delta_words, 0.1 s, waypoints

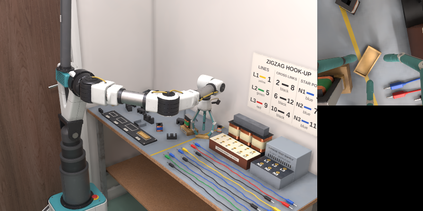R 247 1000 1827, 0 100 0, -18 0 -98, 62, tips 0 -38 200, 33 19 199, -32 18 199. Base. Camera 1837, 0 42 91, 100 0 0

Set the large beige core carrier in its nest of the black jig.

R left 4 down 16 tipaway 0 open 2t500499500i500500500m499500500 B500500500
